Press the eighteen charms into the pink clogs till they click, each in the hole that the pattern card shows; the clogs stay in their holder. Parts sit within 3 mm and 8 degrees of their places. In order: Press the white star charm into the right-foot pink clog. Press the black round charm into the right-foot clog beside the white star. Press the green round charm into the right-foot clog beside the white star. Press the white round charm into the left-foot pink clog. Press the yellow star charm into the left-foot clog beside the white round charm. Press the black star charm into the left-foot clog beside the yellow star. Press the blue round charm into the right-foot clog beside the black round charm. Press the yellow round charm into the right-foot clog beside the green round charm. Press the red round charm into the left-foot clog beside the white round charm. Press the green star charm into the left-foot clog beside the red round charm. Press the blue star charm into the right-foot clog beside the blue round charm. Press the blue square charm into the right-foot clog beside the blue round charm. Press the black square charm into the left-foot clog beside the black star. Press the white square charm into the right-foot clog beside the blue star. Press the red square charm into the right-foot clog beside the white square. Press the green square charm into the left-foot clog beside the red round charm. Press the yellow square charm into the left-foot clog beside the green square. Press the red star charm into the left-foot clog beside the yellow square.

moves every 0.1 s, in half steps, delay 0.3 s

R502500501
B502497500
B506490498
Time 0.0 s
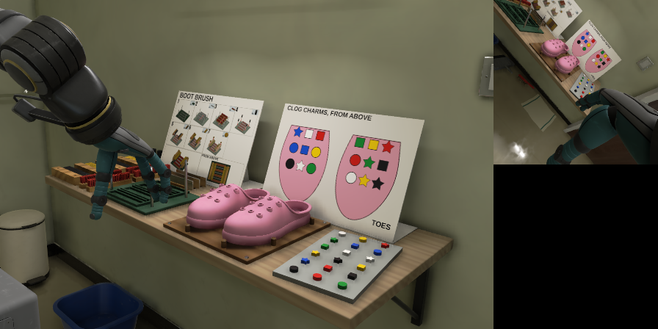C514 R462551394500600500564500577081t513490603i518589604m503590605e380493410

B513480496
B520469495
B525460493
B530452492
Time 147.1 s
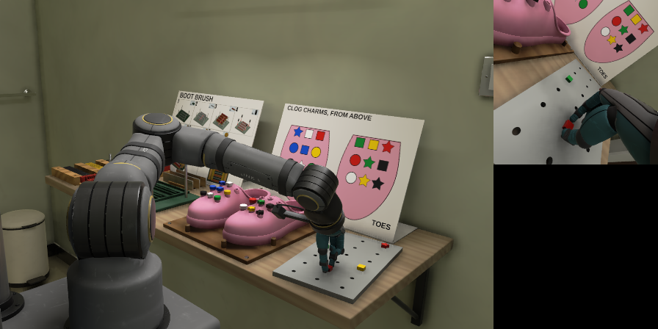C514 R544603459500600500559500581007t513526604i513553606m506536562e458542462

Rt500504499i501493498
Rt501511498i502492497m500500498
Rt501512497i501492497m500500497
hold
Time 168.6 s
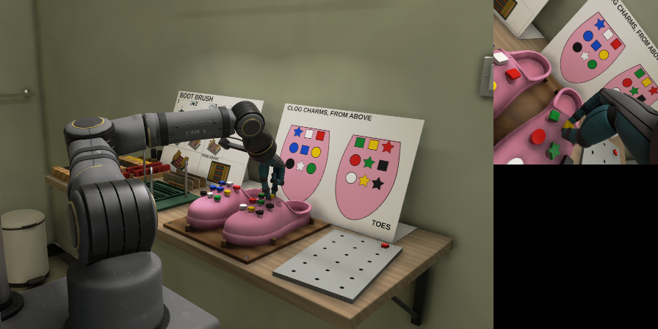C514 R517582509500600501569499572003t512526604i513547606m506538553e429544457

R502522501t503524491i505475487
hold
hold
hold
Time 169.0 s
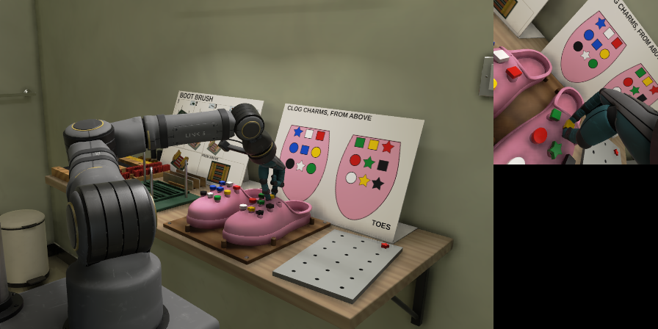C514 R517583509501600501569499572003t512527604i513547606m506538553e429545458

hold
R500508500t501513496i502487495
R500498500t500501500i500501500
R503488499t500499500
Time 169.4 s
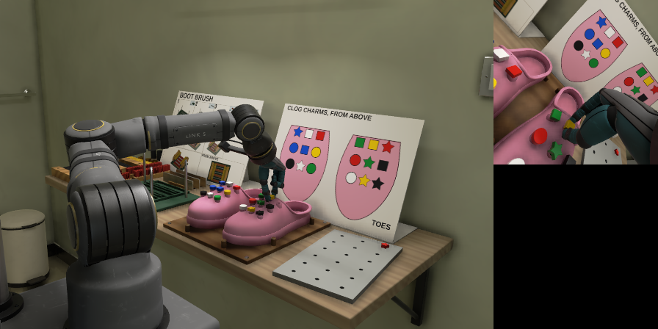C514 R517584509501600500569499572003t512526604i514546605m506538553e430546458

R503480499t500499500i500501500
R507464498t500498500i500501500
R515452495500498500500t501498500i500502500e514480501
R544450485500496500500t501494499i499510499m500499504e541474510
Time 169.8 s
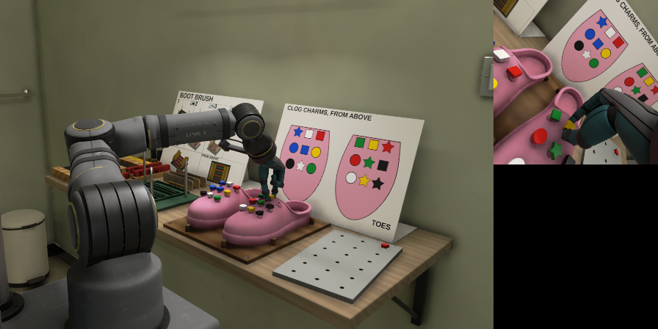C514 R517583509500600500569500572006t512524605i513548606m506538553e430545457

R571456476502492501500t501497500i499509500e563474516
R568472479t501500500i499507500m500499507
R544486487t500502500i500502500
Rm500501503
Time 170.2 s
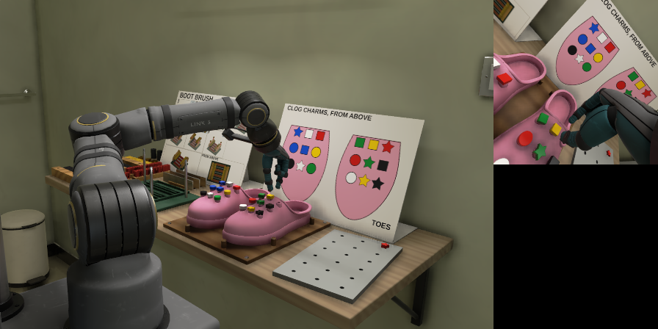C514 R520576508500600500568500573012t512521604i513553605m506537554e432542458

Rm500500502
R501500498m500500502
hold
Rm499500502
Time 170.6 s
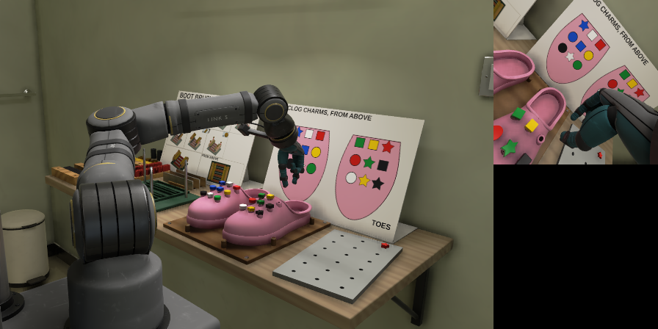C514 R527574506500600500566500575013t513521604i513557605m506537560e439540459

hold
hold
R501500498
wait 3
Rt500499500i500502500
Rt500493502i500510502m500501510
Rt500481502i502520502m499511529
Rt500473499i505526499m499537540
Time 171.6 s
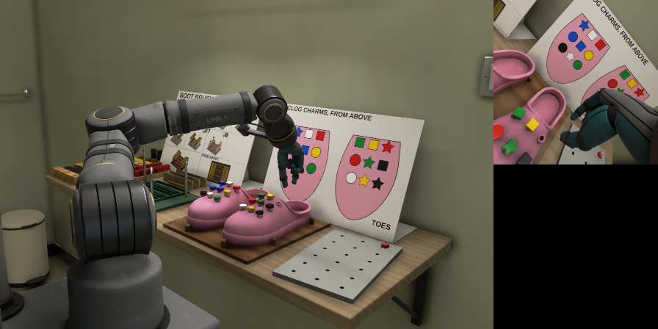C514 R527574505500600500566500575012t513522604i513557605m505536562e439540459

Rt500475497i505521497m500549533
Ri505514497m501539516
Rt500491498m502523502
Ri502506498m501511499
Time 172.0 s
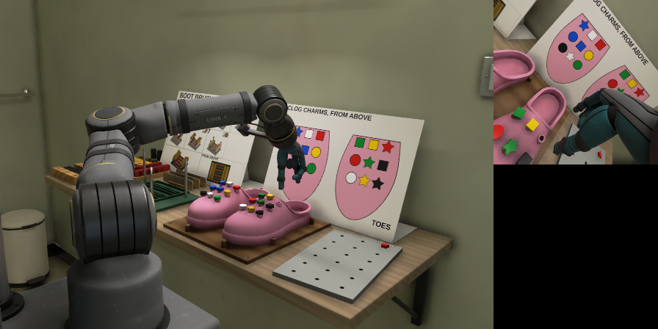C514 R527574505500600500566500575052t512502606i516579607m504554598e439540459

hold
hold
R522504493500498500500t500506501i501499500m500498500
R544508487500496500500t500513501i501494500m500491500
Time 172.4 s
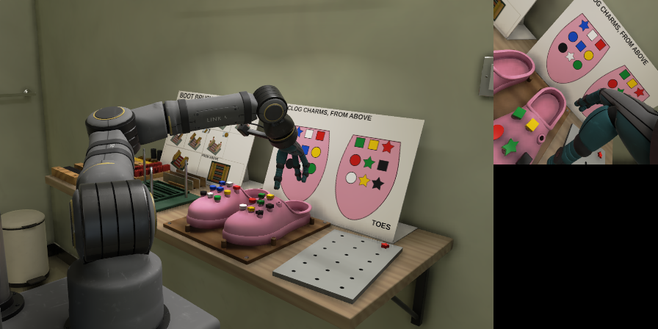C514 R527574505500600500566500575081t512489603i519587605m505588605e439540459

R566514480500494500500t500517501i500489500m500487500
R576516476500494500500t500514500m500487500
R578520477500492500500t500513500i500491499m500488500e567502509
R578522475500492500500t500513500i500489500m500488500
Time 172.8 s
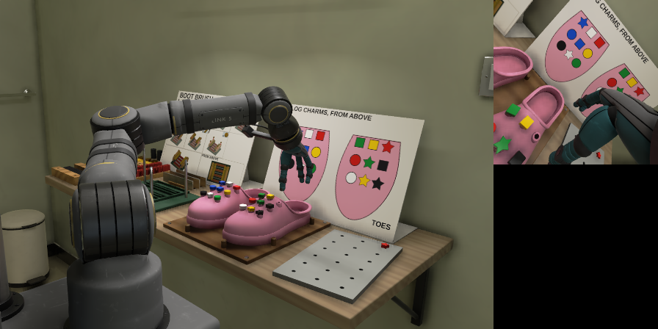C514 R531575504500600500565500576073t513497604i520582606m505584605e441539460

R577526474500492500500t500513500i500488500m500488500
R577528474500494500500i500488500m500488500
R576530476500494500500t500503500i500495500m500495500
R576532476500494500500t500502500i500495500m500495500e574516497
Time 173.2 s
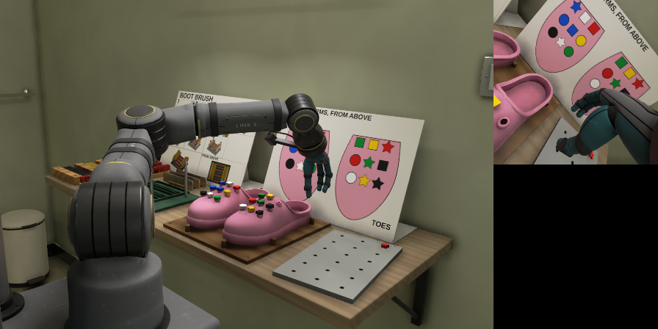C514 R543578500500600500562500579043t512513604i520569605m505569605e452539461

R576534476501492498500t501500500i500499500m500499500
R574536475503492499500t501508499i500495499m500495499
R573538477t500499500i500499500m501500500
R571540476500494500500t500508498i500495499m500496499
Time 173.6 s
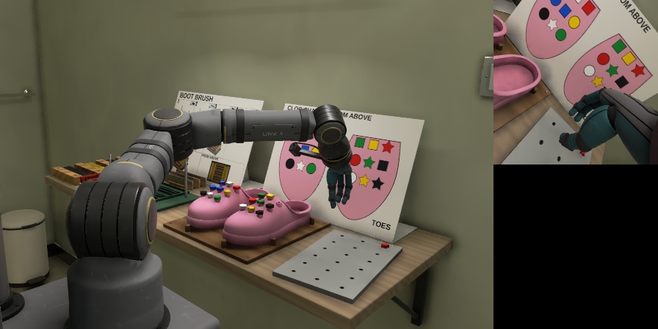C514 R556583496499600499559501581029t512519604i520561605m505560605e464540461

R571542478500494500500t499498501i500500501m500500501
R571542478500494500500t500506499i500498499m500497499
R569546477501494498500t500496501i500501500m500501500e573534472
R564548480503494499500i500501500m500501500
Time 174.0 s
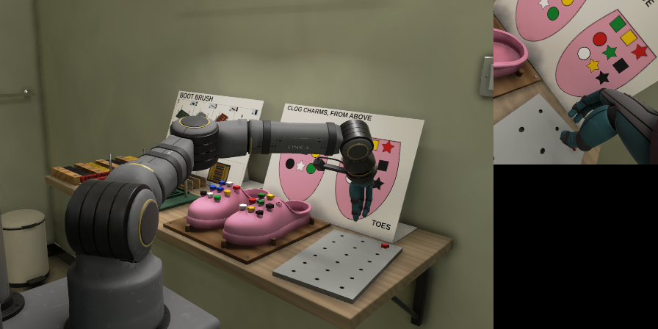C514 R567589493500600500556501583021t513523603i520557605m506558605e477543459

R547548484t500496501
R530544490
R513536494500498500500
R505528498
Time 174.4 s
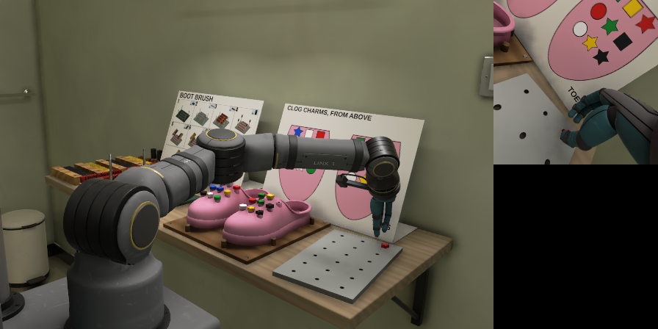C514 R578597489500600500553500585023t513522604i520557605m505558605e489548454

hold
R500508500
hold
hold
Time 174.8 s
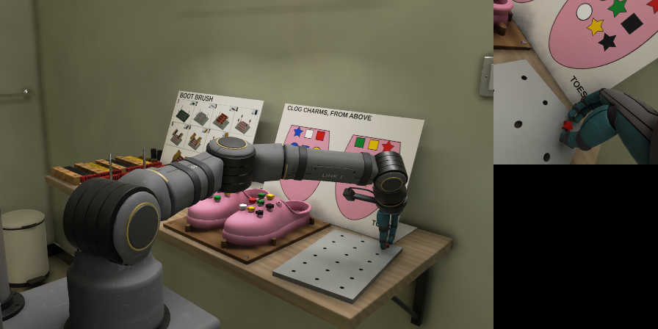C514 R581603488500600500552500586025t513521605i520558605m505558605e493551452

Rt500506500i500495500m500496500
R502504501
Ri500495500m500496500
Rt500507499i500495500m500495500
Ri500495500
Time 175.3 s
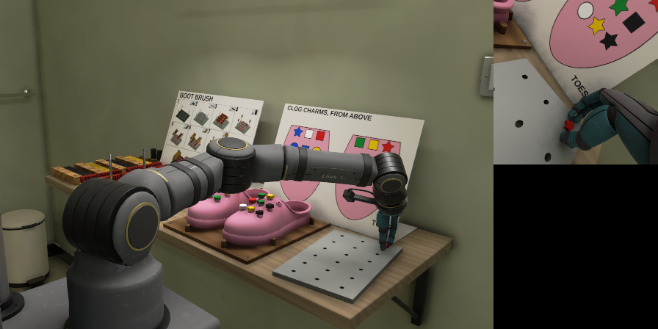C514 R581603488500600500552500586022t513521605i520556605m505556605e493551452

Rt500507499i500495500m500495500
Rt500503500i500494500m500495500
Rt500501500i500499500m500499500
Rt500505498i499498499m500499499
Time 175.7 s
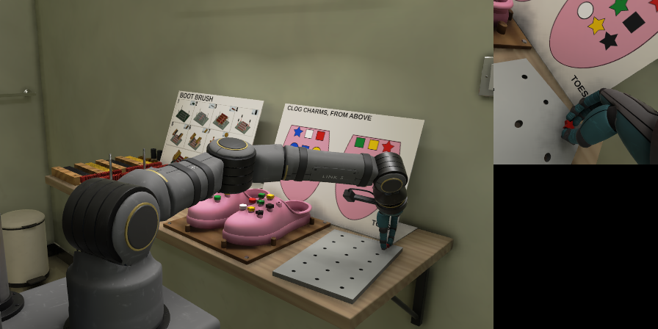C514 R581603488500600500552500586012t513526605i520551606m505551605e494551451

Rt501510497i499497498m500498498
R501504498
Ri499495499m500496499
Ri499495499
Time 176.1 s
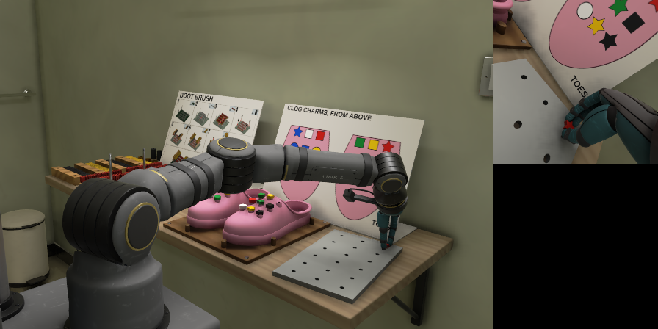C514 R581603489500600500552500586011t512526605i520549606m506550605e494551451

hold
R501498498
R501486498
R491474501500502500500
R476460506500506500500
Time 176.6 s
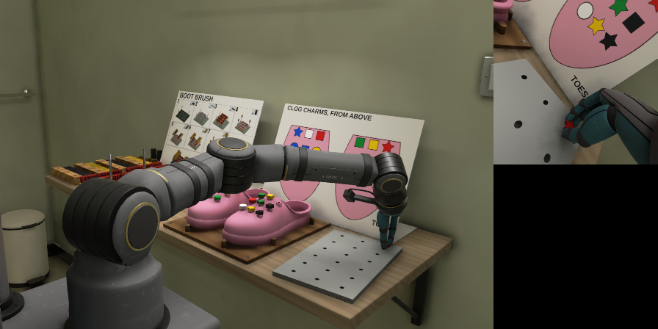C514 R581603488500600500552500586010t512527604i520549606m506550605e494551451

R448450512500512500500e435474535
R422440519500518500500e404466544
R398434525500524500500e377466547
R387434527500526500500e363468539
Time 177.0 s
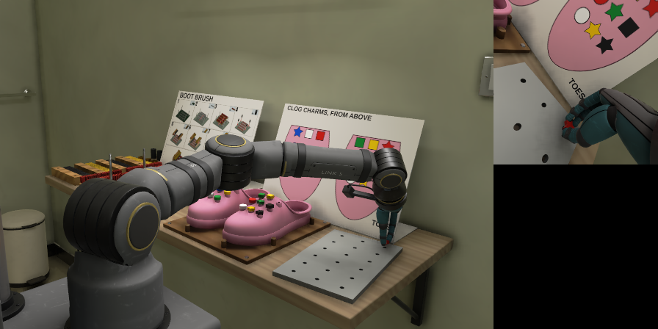C514 R580600489500600500552500585010t512527604i520549606m506550605e492549452

R380438528499528502500e362474528
R380440528499528502500e365480516
R377442530499530502500e367486506
R377444530498530499500e370494497
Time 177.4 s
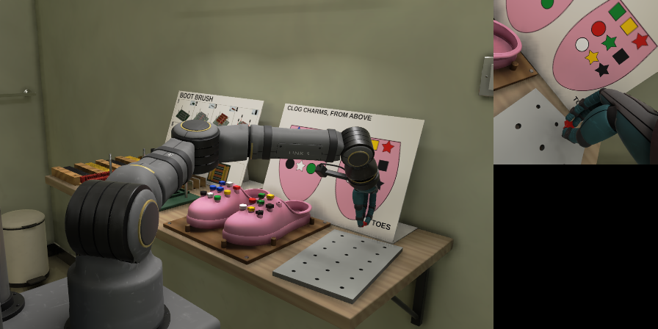C514 R566590492500600500562499578010t512527604i520549606m506550605e474544460

R377448530498530499500e376502488
R374452531497530501500e382514482
R384462528499528502500
R401476524499524502500
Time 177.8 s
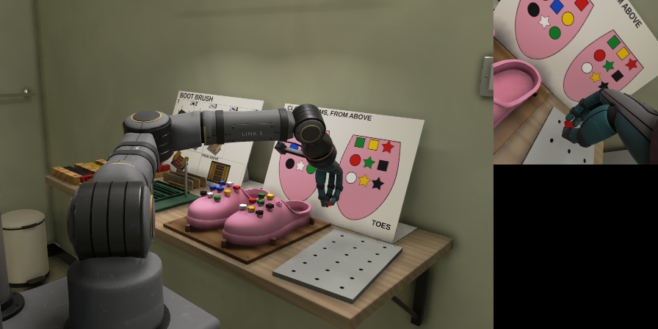C514 R546581498500600501574500567010t512527604i520549606m506550605e452541462

R431494516500516500500
R462514509
R486520503
R497518501499502502500
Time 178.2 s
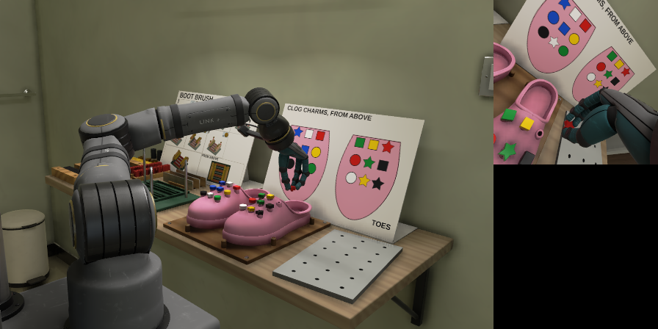C514 R526574502500600500584500555010t512527604i520549606m506550605e434543459

hold
R501502498
hold
hold
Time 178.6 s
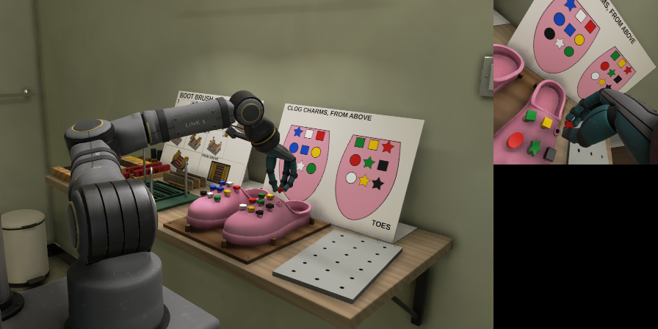C514 R521577504500600500586500551010t512527604i520549606m506550605e430546458

R503512499
R503526499
R503532499
R503528499e496514500
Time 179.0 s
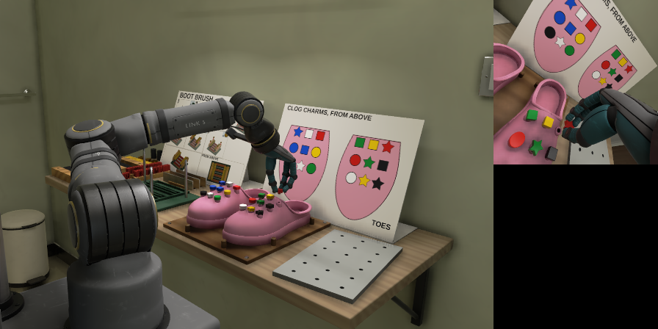C514 R521577504500600500586500551010t512527604i520549606m506550605e430546458

R503520499e497514501
R503514499
hold
hold
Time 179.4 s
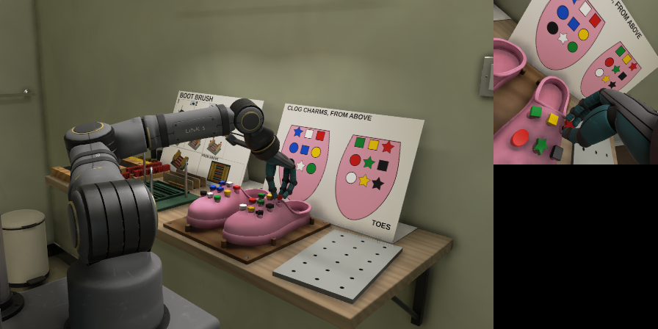C514 R521581504500600500586500551010t512527604i520549606m506550605e429547458

hold
R503506499t502514495i499493497m499493496
R501508498t503522491i498489495m499490494
R501514498t504524490i498488495m499489494
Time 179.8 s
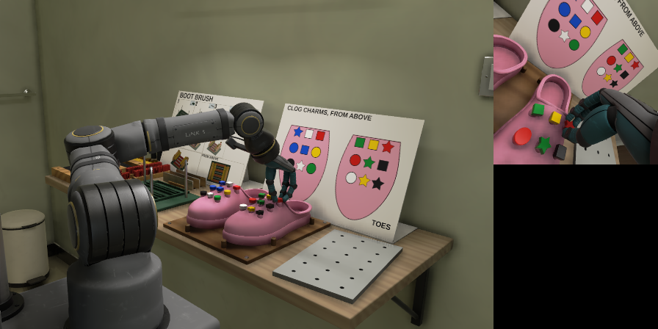C514 R521583504500600500586500551010t512527604i520549606m506550605e429548458

R500518500
R502520501
R502520501t503523491
R502520501m499490496
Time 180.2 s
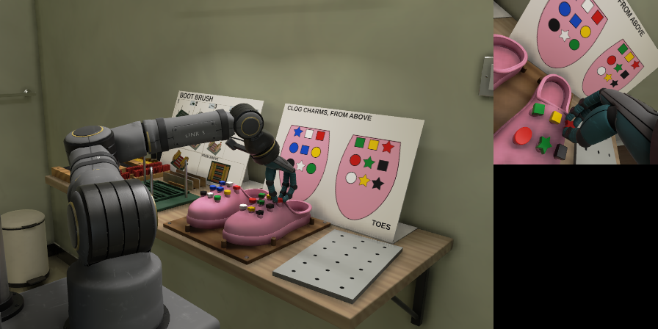C514 R521583504500600500586500551008t513528604i520548605m505549604e429548458

hold
hold
hold
R503508499t502518493i498492497m500493497
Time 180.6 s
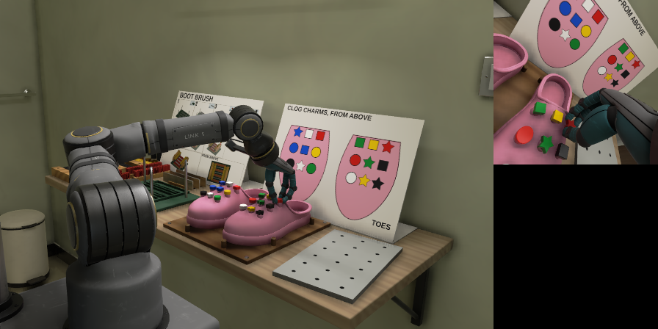C514 R521584504500600501586500551007t513528604i521548605m505548604e429549458

R503498499t501506498i499497499m500498499
R503490499t500499500i500501500m500501500
R503482499t500499500i500501500m500501500
R503470499t500498500i500502500m500502500
R500456496500498500500t500498500i500502500m500502500e503488499
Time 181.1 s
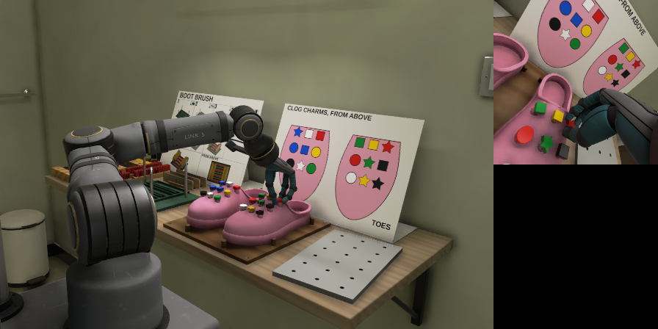C514 R521584504500600500586500551008t513528604i521548605m505549604e429548458

R494440489500494500500t500495500i500507500m500506500
R487426478500490500500t500490500i500512500m500512501
R475418460500484500500t500485500i499517500m500517501
R464418443500478500500t500485500i499516500m501517501e470458473
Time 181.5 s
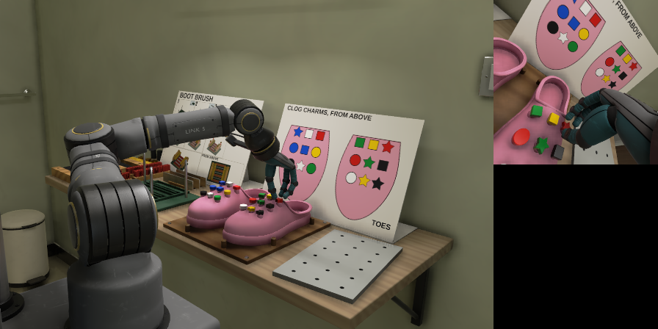C514 R521580504500600500586500551012t513525604i521550605m505551604e429547458

R453428428500472500500i499511500m501511500
R449440422500470500500
R451458427499472502500
R461472440499476502500
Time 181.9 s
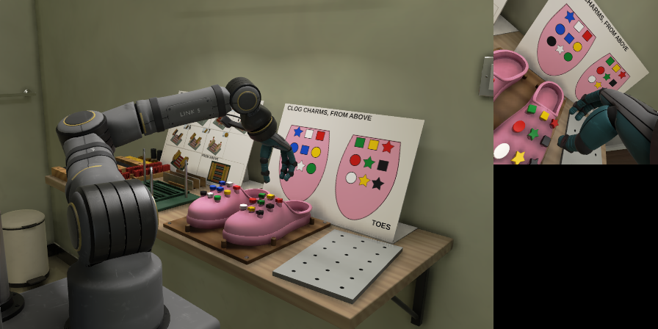C514 R518568498500600500582500558041t513512604i521566605m505567605e427541455

R477484461
hold
R498498493
hold
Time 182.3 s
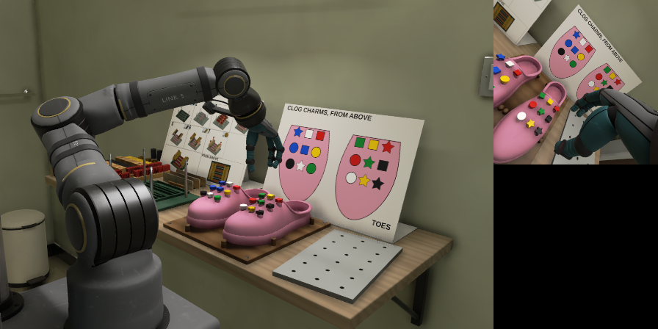C514 R509559487500600501571499570052t513507604i520571605m506572605e420535449

hold
hold
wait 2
R503500499500498500500
hold
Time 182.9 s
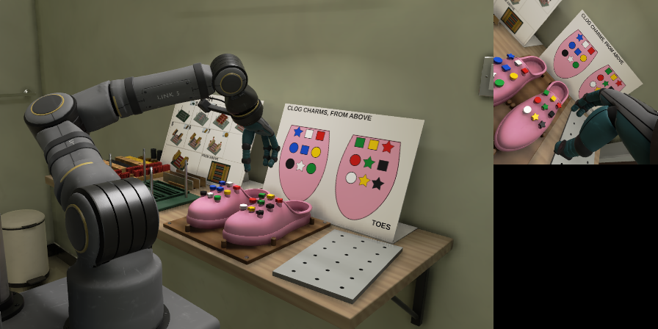C514 R508559484500600500569500572052t513507604i520572605m506572605e419533447

hold
R503500499500500500500
hold
hold
hold
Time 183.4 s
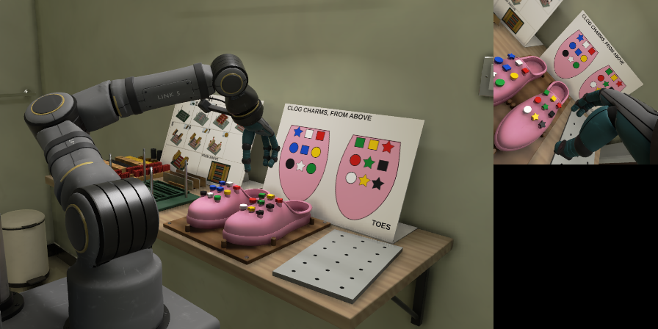C514 R508559484500600500569500573052t513507604i520572605m506572605e419533447

hold
hold
hold
hold
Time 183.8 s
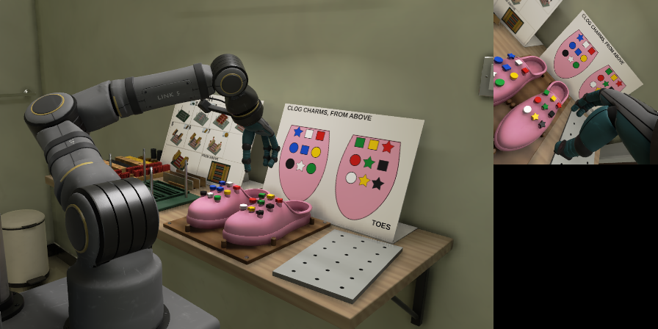C514 R508559484500600500569500573052t513507604i520572605m506572605e419533447

done
